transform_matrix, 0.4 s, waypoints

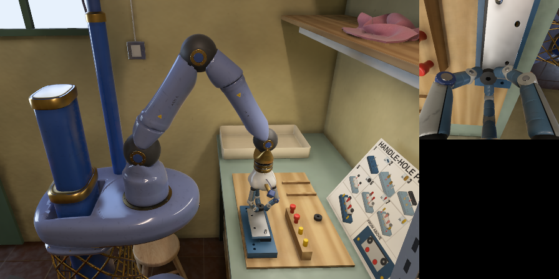R 434 -9 76, 0 0 -100, -91 41 0, 21, tips 0 -21 146, 15 8 147, -16 9 146. Base. Camera 229 -823 744, 4 89 -45, 100 -5 -1
matrix: -0.414 -0.910 0.002 0.434 -0.910 0.414 -0.001 -0.009 0.000 -0.002 -1.000 0.076; gripper: 0.021; thumb: 0.000 -0.021 0.146; index: 0.015 0.008 0.147; middle: -0.016 0.009 0.146
base: 0.000 0.000 0.000

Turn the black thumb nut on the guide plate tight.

matrix: -0.978 -0.206 0.002 0.434 -0.206 0.978 -0.001 -0.009 -0.002 -0.002 -1.000 0.076; gripper: 0.006; thumb: 0.000 -0.002 0.136; index: -0.012 -0.005 0.128; middle: 0.012 -0.006 0.128
